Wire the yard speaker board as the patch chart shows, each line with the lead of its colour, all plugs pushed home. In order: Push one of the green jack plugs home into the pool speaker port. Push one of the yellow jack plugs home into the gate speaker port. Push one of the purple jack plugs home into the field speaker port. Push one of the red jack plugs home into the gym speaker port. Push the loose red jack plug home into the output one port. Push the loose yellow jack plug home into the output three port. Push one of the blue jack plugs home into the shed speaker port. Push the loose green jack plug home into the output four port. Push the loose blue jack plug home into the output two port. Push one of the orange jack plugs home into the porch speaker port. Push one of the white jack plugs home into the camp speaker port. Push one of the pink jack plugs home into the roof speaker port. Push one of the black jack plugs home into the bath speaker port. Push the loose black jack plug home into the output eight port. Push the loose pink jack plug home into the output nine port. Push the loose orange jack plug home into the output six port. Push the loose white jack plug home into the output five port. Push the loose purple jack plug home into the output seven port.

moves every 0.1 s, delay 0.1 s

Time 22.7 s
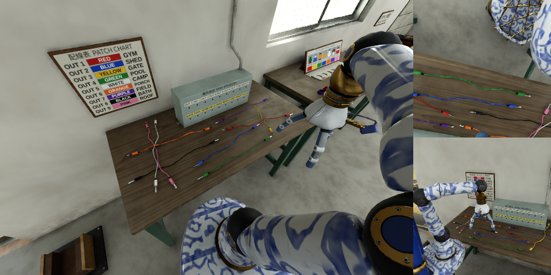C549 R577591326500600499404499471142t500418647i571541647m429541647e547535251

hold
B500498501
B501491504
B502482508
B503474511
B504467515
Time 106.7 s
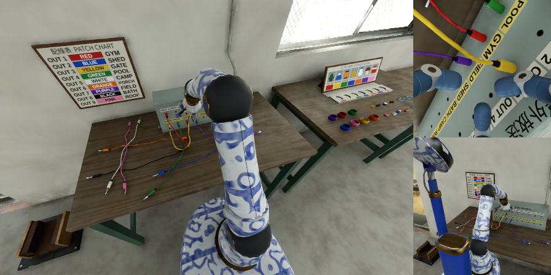C549 R485635411490587548480451585030t500470636i516511633m484510633e511543311

R550513476493528499500
R551515476494530499500t500506498
R550517477495532500500
R551518478496533501500
R551519478497533501500
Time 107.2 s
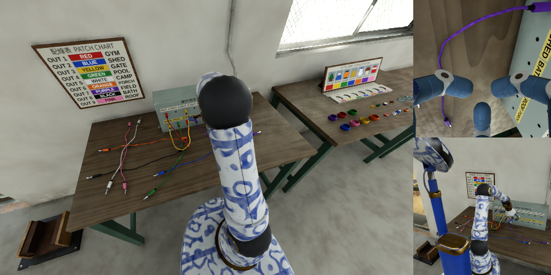C549 R510643400512592538524460588021t500481633i516509633m484509633e509541306

R550520478498534501500
R550521478499535501500
R549523479499534500500
R544526481500531500500
R537529484500527500500
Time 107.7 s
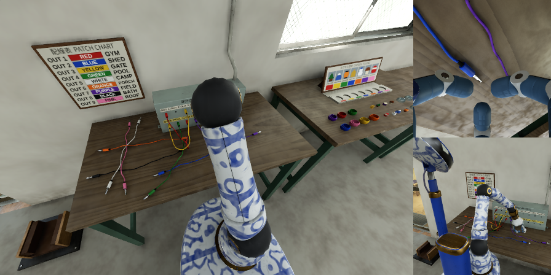C549 R540656386531593521576462553021t500482633i516509633m484509633e505545312

R524529490500517500500
R510525496500507500500
R502514498
hold
R500500500
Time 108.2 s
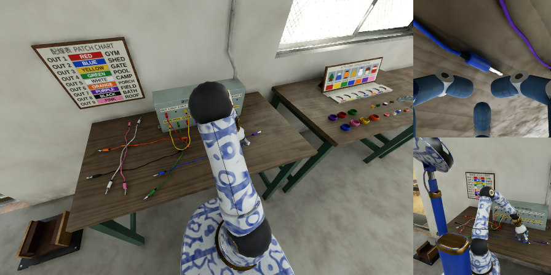C549 R547666383534593516584462540021t500482633i516509633m484509633e504551319

hold
Rt500507503
R500500500t500512504
Rt500517496
Rt500521487
Rt500521486
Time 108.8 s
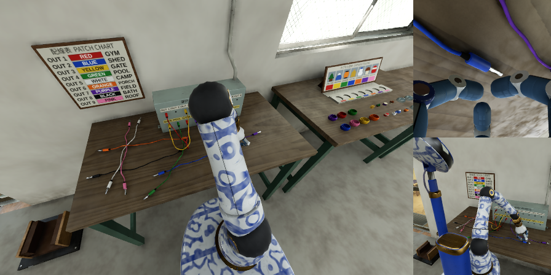C549 R547666383534593516584462540011t500496633i516509633m484509633e504551319

Rt500519484
Rt500517482
Rt500515481
Rt500511486
Rt500506492
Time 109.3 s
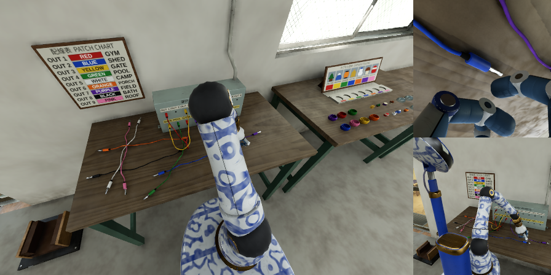C549 R547666383534593516584462540026t500526605i516509633m484509633e504551319

hold
hold
R492506501500502500500
R484512502500504501500t500500501
R483516503500504501500
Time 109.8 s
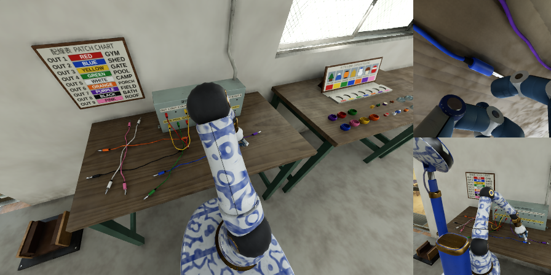C549 R544668384534593515584463538027t500528601i516509633m484509633e502552319

R487517503500504501500
R492517502
R496514500t500500498
R500508500
hold
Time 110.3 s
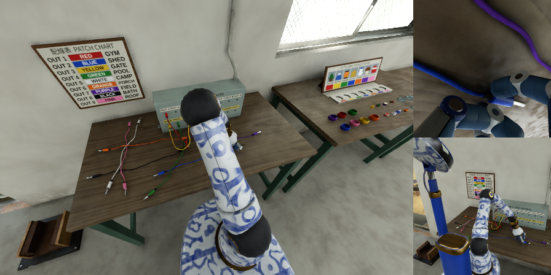C549 R540676384534593513587463534027t500528601i516509633m484509633e498558324

R500500500
hold
Rt500500501i493495502m507496502
Ri491495499m509495500
Rt500500502i489494495m511494496
Ri488493491m512493492
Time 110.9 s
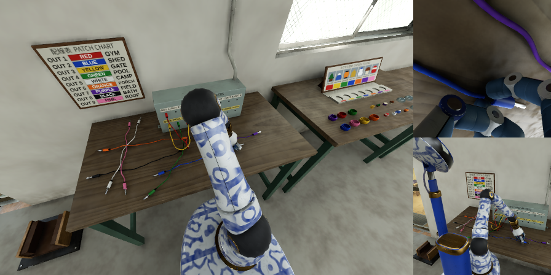C549 R540677384534593513587464534017t500528602i509505633m491505633e498558324

Ri487493489m513493489
Rt500500498i487495488m513495488
Ri486497489m514497489
Ri487499490m514499490
Ri487500491m513500491
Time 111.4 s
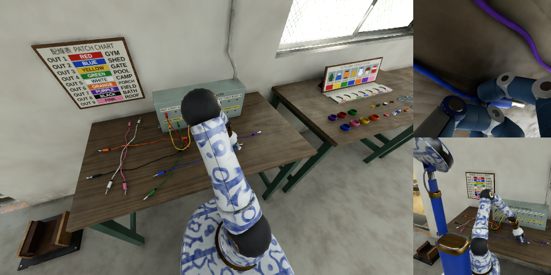C549 R540677384534593513587464534014t500528600i508500629m492500630e498558324

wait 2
R500489500
R499478500500499500500
R495472503500493500500
R489472506500487499500
R484478510500480499500
